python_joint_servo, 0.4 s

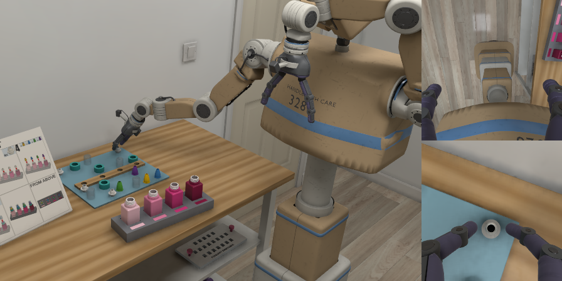R joints 9 31 67 51 -4 -50 95, 202 -822 44, 18 -51 -84, -94 -33 0, 36, tips 0 -27 146, 0 26 146. L joints 153 -6 -108 88 -63 64 -81, 283 19 509, 0 0 -100, 0 -100 0, 126, tips 0 75 146, 0 -74 147. Torso joints 684. Base. Camera 1285 671 973, -67 -60 -44, -70 72 7
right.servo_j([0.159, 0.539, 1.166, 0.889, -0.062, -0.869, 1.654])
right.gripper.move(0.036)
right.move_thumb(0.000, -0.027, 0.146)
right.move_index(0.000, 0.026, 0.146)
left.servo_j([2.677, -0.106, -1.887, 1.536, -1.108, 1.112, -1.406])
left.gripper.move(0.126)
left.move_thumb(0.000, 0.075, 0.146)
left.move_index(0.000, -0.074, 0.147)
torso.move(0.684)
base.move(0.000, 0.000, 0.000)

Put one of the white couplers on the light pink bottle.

right.servo_j([0.178, 0.562, 1.161, 0.767, -0.056, -0.773, 1.647])
right.move_index(0.000, 0.026, 0.147)
left.servo_j([2.678, -0.105, -1.886, 1.537, -1.108, 1.111, -1.406])
